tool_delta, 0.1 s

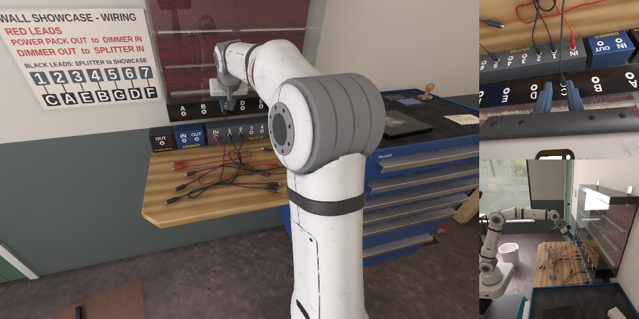R -42 283 701, -9 80 60, -99 -1 -15, 23. Base. Camera 480, 0 59 81, 100 0 0

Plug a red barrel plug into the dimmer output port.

R538485471520501525500
